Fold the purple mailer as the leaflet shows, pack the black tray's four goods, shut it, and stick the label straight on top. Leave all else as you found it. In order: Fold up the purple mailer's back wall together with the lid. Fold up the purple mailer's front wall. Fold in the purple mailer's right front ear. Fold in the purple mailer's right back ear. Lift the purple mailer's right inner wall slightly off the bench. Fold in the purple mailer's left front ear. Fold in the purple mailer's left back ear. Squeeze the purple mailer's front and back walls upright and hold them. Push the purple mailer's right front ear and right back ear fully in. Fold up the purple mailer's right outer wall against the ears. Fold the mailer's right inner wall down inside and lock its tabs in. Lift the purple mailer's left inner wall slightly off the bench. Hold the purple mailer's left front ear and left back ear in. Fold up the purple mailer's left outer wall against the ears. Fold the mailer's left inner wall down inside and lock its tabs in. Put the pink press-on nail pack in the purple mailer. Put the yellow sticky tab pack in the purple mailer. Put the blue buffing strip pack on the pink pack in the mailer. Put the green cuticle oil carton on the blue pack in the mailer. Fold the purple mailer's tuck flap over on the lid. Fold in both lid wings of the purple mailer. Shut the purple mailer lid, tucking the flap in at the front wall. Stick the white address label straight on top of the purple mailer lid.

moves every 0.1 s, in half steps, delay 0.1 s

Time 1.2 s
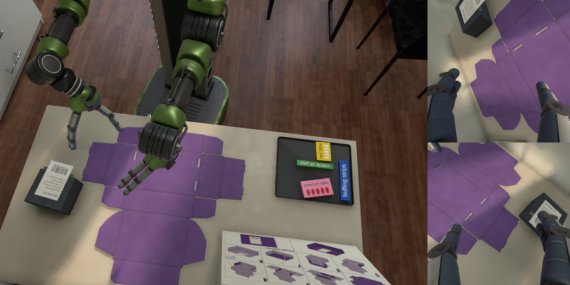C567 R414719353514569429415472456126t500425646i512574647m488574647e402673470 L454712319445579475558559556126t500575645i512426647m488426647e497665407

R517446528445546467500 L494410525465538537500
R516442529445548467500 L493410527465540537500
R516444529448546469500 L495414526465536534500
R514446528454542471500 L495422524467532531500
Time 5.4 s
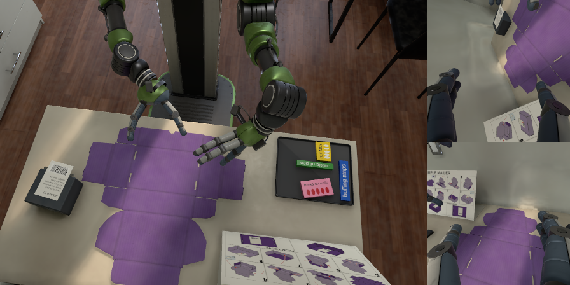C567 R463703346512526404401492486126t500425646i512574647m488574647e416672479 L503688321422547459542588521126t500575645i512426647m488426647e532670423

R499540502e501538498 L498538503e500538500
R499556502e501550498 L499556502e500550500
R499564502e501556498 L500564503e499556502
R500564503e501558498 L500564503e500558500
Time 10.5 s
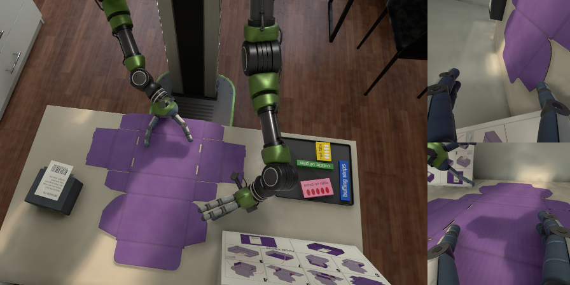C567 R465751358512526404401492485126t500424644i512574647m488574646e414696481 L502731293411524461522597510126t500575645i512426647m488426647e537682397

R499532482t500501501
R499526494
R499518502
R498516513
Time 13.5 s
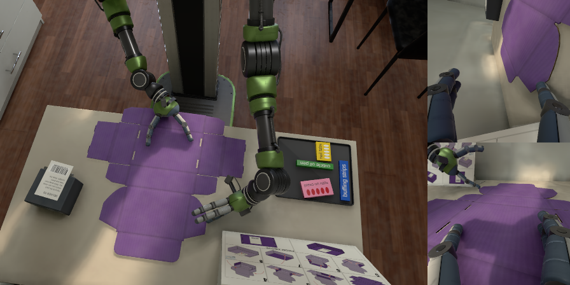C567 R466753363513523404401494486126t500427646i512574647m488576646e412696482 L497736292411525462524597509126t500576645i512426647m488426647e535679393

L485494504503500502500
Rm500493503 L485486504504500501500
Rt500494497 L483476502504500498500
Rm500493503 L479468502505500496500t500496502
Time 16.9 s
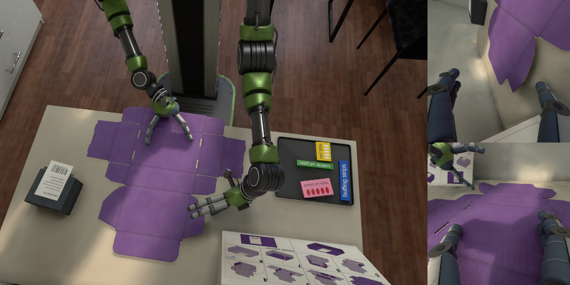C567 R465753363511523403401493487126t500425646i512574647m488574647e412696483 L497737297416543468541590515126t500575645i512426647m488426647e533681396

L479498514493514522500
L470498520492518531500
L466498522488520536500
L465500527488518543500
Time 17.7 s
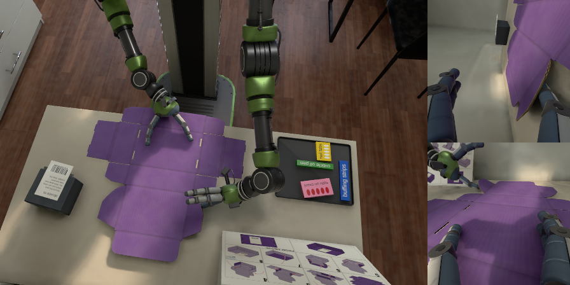C567 R465753363511523403401493487126t500425646i512574647m488574646e412696483 L489735305402503482504600496126t500577645i512426647m488426647e535679393

Rm500490503 L498480543461524533500t500498501
L497464540472528524500
Rm500490504 L499446539484532515500t500496502
L498436543494536508500t500494503
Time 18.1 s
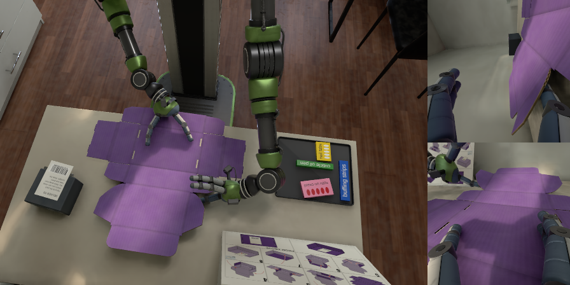C567 R465753363512523403401493486126t500425646i512574647m488575646e412696483 L489730311401488497488597480126t500579643i512426647m488426647e537678391

L497436548499538504500
Rt500494497 L497442550500538503500t500492504
L499448552502536501500t500492503
L502456554502536501500t500493503
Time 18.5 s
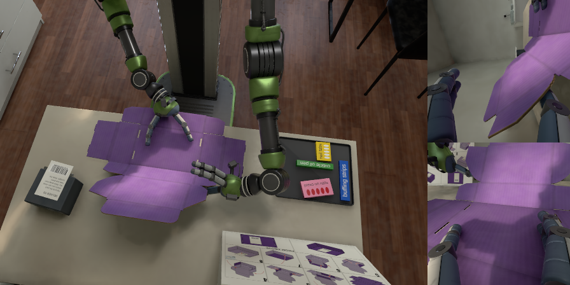C567 R465753363511523403401493487126t500425645i512574647m488574646e412696483 L489720319402486516483597481126t500576645i512426647m488426647e537678392

L506462559502534501500
Rm500489504 L511468563502528504500t500495502
L514478568504522508500
Rt500495497 L518488573504514511500t500496501
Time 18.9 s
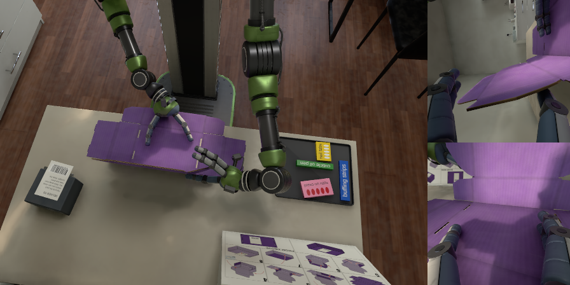C567 R465753363511523403401493487126t500424645i512574647m488574646e412696483 L490715328406485531479597484126t500573646i512426647m488426647e536681396

L520498577506508512500t500497501
L519510582
Rt500495498 L515520584t500499500
L514532582t500500501
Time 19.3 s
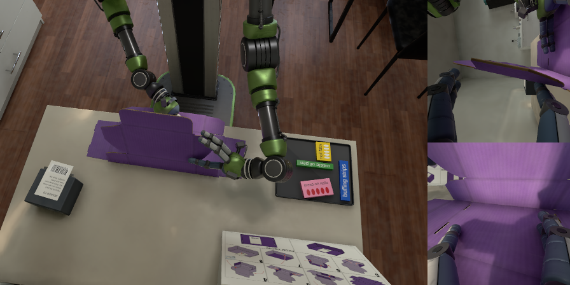C567 R465753363511523403401493487126t500424645i512574647m488574646e412696482 L493716341408480534474596487126t500572647i512426647m488426647e536687406

L511538576502500501500t500501500
L507532555
Lt500501499
Rt500496498 Lt500502499
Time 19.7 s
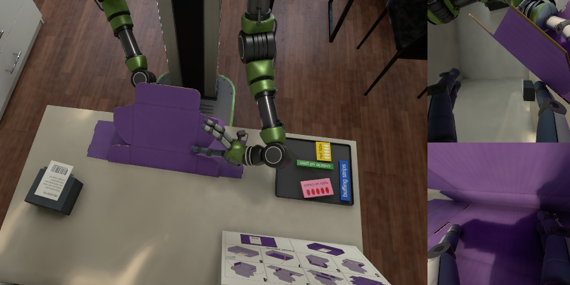C567 R465753363511523403401493487126t500425645i512574647m488574646e412696482 L494721351408479533474596487126t500572647i512426647m488426647e536692416

L500502500
L500490480501502498500t500503498
Rt500496499 L497478460504502495500
Rm500489504 L495470444505502494500t500504498
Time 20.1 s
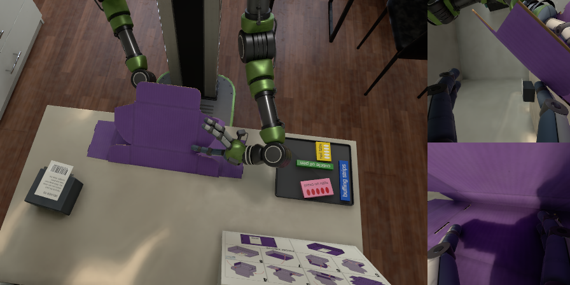C567 R465753363511523403401493487126t500425645i512574647m488574646e412696482 L494719349408480534474596488126t500573646i512426647m488426647e536691414

L493466435504500491500
L493470422502494491500t500503499
L493478412498488489500
L495490409498480486500
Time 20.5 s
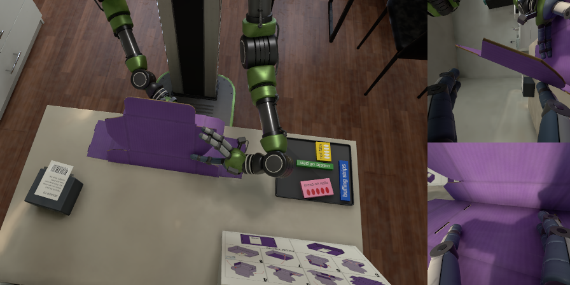C567 R465753363511523403401493487126t500425646i512574647m488574647e412696483 L493714336406485531480597488126t500576645i512426647m488426647e537686404

L503502412496474485500
L522510424496468482500
L545516436496466482500t500499501
Rt500496497 L558512456498470483500
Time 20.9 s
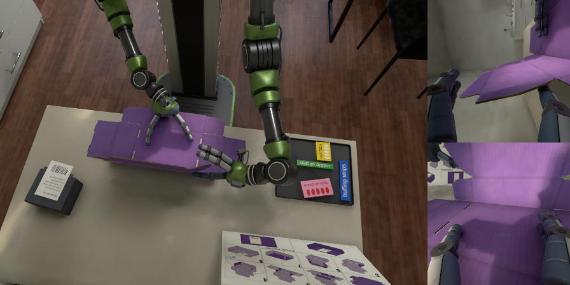C567 R465753363511523403401493487126t500425646i512574647m488574647e412696483 L497716323401494515492598484126t500577645i512426647m488426647e538684400

L560508473498476489500t500498501
L559502484499482492500
L556500492500486493500
L552494507500490493500
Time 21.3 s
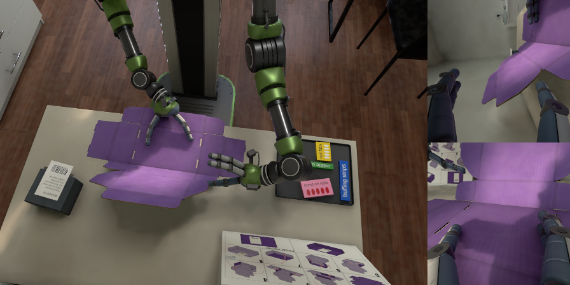C567 R465753363511523403401493487126t500425645i512574647m488574647e412696482 L505717321400499506498598483126t500575646i512426647m488426647e541685403

L546490522
L545484533499498494500
Rt500496499 L540484537499500494500
L530488527
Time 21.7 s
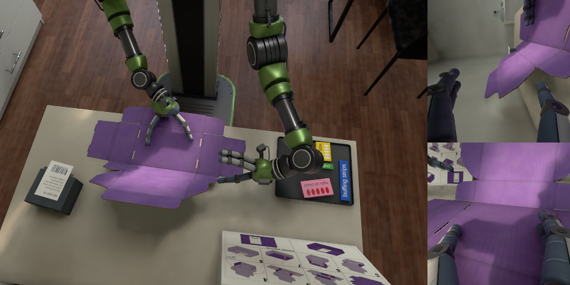C567 R465753363511523403401493487126t500425645i512574647m488574647e412696482 L512715325400502503502598482126t500575646i512426647m488426647e543687408

L515494516
hold
hold
Rm500488504
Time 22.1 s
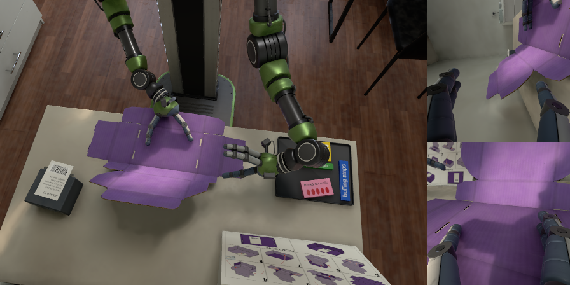C567 R465753363511523403401493487126t500425646i512574647m488574647e412696483 L514714327400503504502598482126t500575646i512426647m488426647e543688409

hold
R498524509
R498516509e501492498 L501490498e500490500
R498500509e501476498 L501476498e500476500
R498480509e500460500 L500456500e500460500
R500456507e499448504 L499440502e500450500
R499440504m500494502e499444504 L498434503e500444500
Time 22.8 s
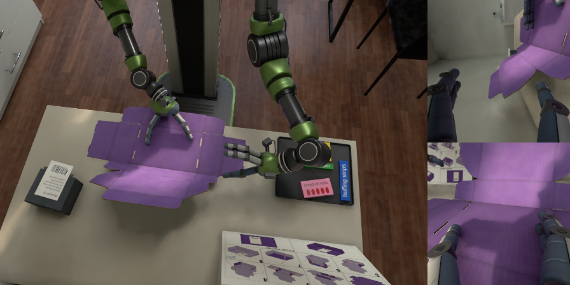C567 R465751363512526404401493486126t500421644i512574647m488565650e412691483 L514709326400503504502598483126t500575646i512426647m488426647e543684409

R499436504t500502501m500506498e500442503 L499436504e500442500
R499440504t500503502m500510497e500442500 L499440504e501442498
R499442502m500509497e501442498 L499444502e501442498
R500444500t500502501e501444498 L499444502e501442498
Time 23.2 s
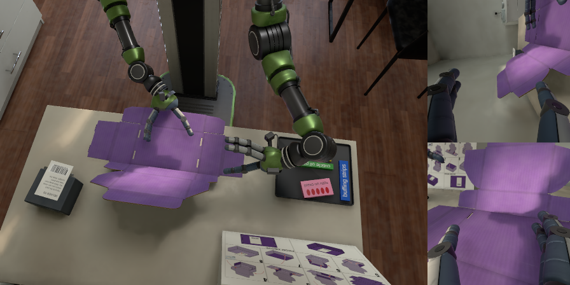C567 R465741364512526404401492486126t500423645i512574647m488572648e412682483 L514699327400503504502598482126t500575646i512426647m488426647e543675410

R500452500e502444494 L499452502e500442497
R499468502m500501499e503456492 L499466502e500454497
hold
hold
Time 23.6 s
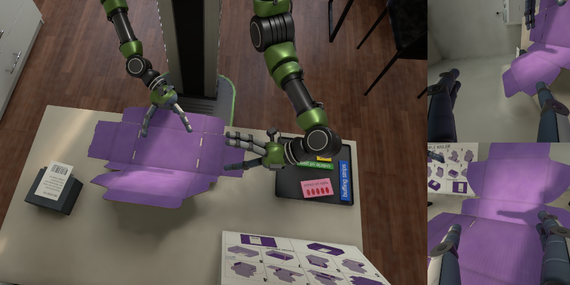C567 R465735364512526404401492486126t500425646i512574647m488573647e412675483 L514693326400503504502598482126t500575646i512426647m488426647e543667410

hold
hold
R500498517504492515500t500506500i500494500m500494500 L476516512502500497500
R501500533506484532500t500512500i500488500m500488500 L456534522505500496500
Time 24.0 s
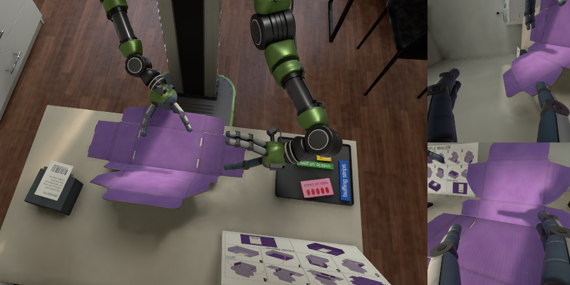C567 R465735364513526404402491485126t500426646i512572647m488572647e412674483 L514693326400503504503598483126t500575646i512426647m488426647e543667410

R499502544509476544500i500489500m500488500 L436548532506500495500
R496502549512474551500t500510499i500490499m500489499 L429552535506500495500
R496502549512474554500t500510500i500489500m500489500 L427554535506500495500
R493502550513474557500t500511500i500489500m500488500 L427554535506498495500
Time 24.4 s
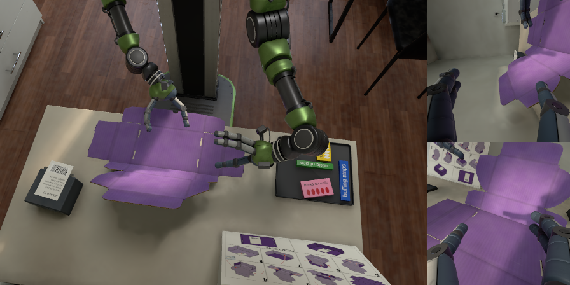C567 R466735371518535408410468470100t500440646i512558647m488557646e409672489 L503701331400506504505599486126t500575646i512426647m488426647e538670415

R494502548514474555500t500511500i500488500m500488500 L428556536508498493500
R493502547514476555500t500511500i500489500m500490500 L428556536508498493500
R493500547514476555500t500509500i500496500m500495500 L427554538508500493500
R494500548514476555500t500504500i500496500m500497500 L427554538506500495500
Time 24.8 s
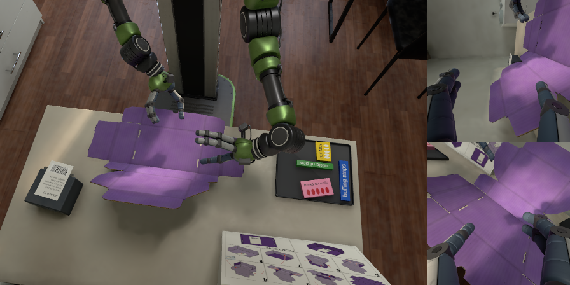C567 R465736379518547414428447455075t500453646i512545647m488545647e406671492 L492710336400509504508599490126t500575646i512426647m488426647e534672420

R495500551514476555500t500500499i500499500m500499500 L429554539506500495500
R496502549514476555500t500504500i500495500m500495500 L430554538506498492500
R497510550514476555500t500502500i500498500m500499500 L429554539506498492500
R497518550514476555500t500505500i500496500m500496500 L429552539506498492500
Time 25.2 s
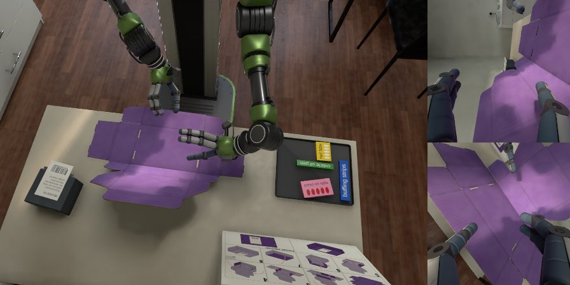C567 R465737386515557419450434444070t500456646i512543647m488542647e402671490 L482718341401512504511599494126t500575646i512426647m488426647e531673425

R497532548512476554500t500499500i500501500m500501500 L429552539506498495500
R496546539511476553500t500499500i500501500 L430552540506500495500
R494558528509476549500 L435548537505500494500
R492562514505478544500 L443542533505500494500
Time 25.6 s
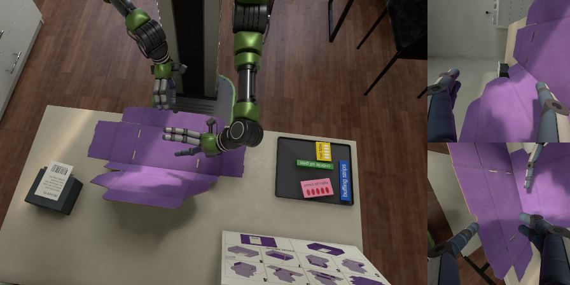C567 R464742393507565425479427435069t500456646i512543647m488542647e400672484 L470726347401515504515599497126t500575646i512426647m488426647e528674428

R491552496502482534500 L455534527504498495500
R490538483499484524500 L467526521
R493522482499490514500 L479516514
L490506507501500498500
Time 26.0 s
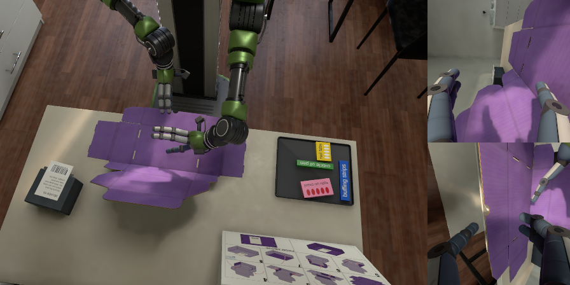C567 R462751392503567426500426433069t500456646i512543647m488542647e403674480 L463732351402517503517599499126t500575646i512426647m488426647e527674429

hold
hold
hold
R500500503
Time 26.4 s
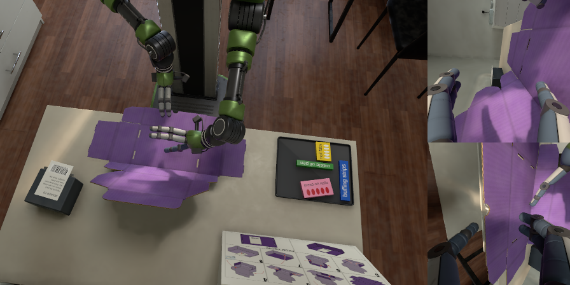C567 R462751391502567426501426433069t500456646i512543647m488542647e404674480 L462732351402518504518598500126t500575646i512426647m488426647e527674429

hold
L500498503
L501498506
hold
L500498503
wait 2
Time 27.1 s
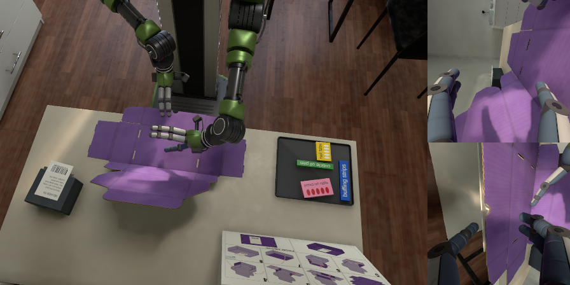C567 R462751391502567426501426433069t500456646i512543647m488542647e404674480 L462732352402518504518598500126t500575646i512426647m488426647e527674430

R499498504 L500510503
R499498502499498502500 L501524506
R495498476 L500534507500498500500
R491500451 L500536507
R491500451 L501528506
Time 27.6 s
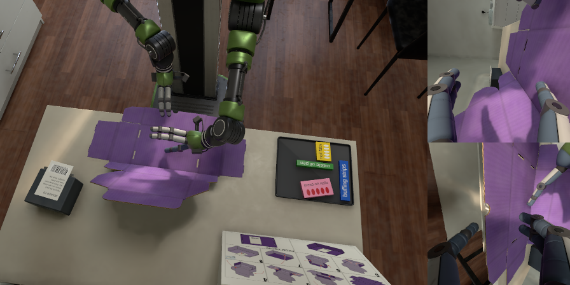C567 R462751389503567426502426433069t500456646i512543647m488542647e406674479 L462736352402518503518598500126t500572647i512426647m488426647e527674429

R494498468
R497486488 Lt500508497
R500470497 Lt500512495
R500452497496500499500 Lt500514494
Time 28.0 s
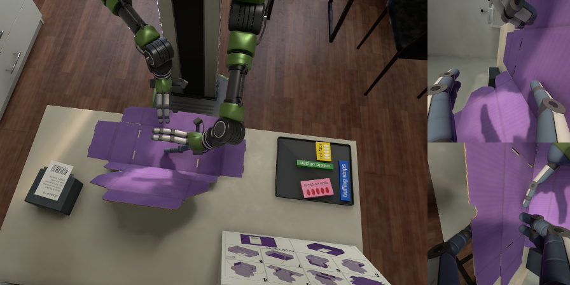C567 R461750385503567426503426433071t500454646i512543647m488542647e408674478 L463738352402518503518598500122t500565649i512426647m488426647e527674428

R498440493493500500500t500502500 Lt500516493
R496434485491500498500t500503500 Lt500518492
R496434475491500498500 Lt500520492
R495440464492500501500t500505500 Lt500523491
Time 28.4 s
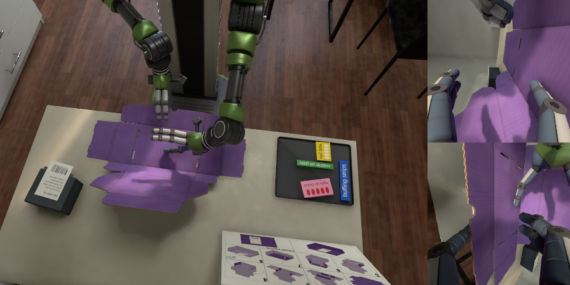C567 R461742384503564423502423436073t500453646i512543647m488543647e406674480 L463737352402518503518598500122t500565649i512426647m488426647e527674428

R492448454492500501500 Lt500524489
R492460444492500501500t500508500 Lt500525488
R491470438491500498500 Lt500526487
R491484436491500498500t500510499 Lt500527486
